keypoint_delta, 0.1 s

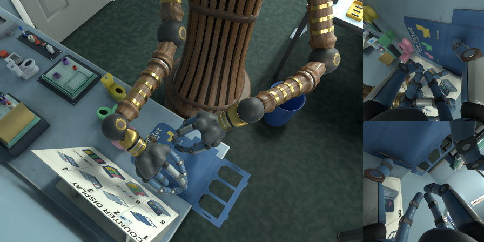R 16 890 239, 68 58 -44, 49 -82 -31, 104, tips 0 -108 179, 15 0 179, 0 15 179, -15 0 179. L 10 906 398, -79 59 -14, 59 80 11, 97, tips 0 102 181, 15 0 179, 0 -15 179, -15 0 179. Camera 1007, 2 88 47, 100 -2 0

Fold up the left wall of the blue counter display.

R502511504501502502503494498t500499500i500500500m500500500r500500500 L500508500498503500493485500t500508497i500500500m500500500r500500500
